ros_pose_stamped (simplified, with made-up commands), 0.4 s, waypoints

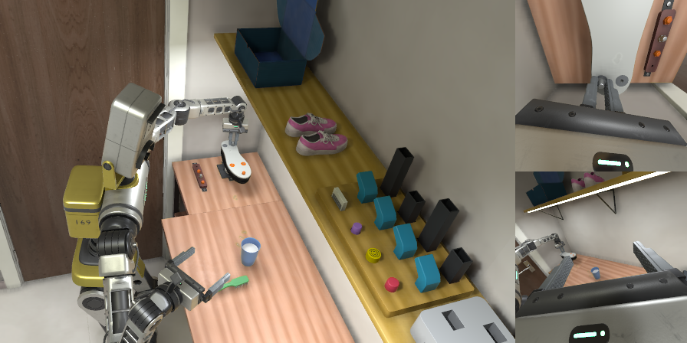R 300 -360 1301, 68 73 -7, 73 -68 2, 110. L 446 619 920, 0 0 -100, -100 -2 0, 14. Base. Camera 226 -1117 2315, 15 73 -66, 99 -8 14
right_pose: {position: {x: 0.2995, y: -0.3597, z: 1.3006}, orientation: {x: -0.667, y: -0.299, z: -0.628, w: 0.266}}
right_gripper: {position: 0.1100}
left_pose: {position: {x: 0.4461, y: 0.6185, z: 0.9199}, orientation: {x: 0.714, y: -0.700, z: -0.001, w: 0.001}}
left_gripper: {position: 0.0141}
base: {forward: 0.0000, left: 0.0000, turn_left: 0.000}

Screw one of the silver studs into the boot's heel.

right_pose: {position: {x: 0.2997, y: -0.3599, z: 1.3005}, orientation: {x: -0.667, y: -0.299, z: -0.628, w: 0.267}}
left_pose: {position: {x: 0.4463, y: 0.6185, z: 0.9198}, orientation: {x: 0.534, y: -0.845, z: -0.002, w: 0.001}}
left_gripper: {position: 0.0291}
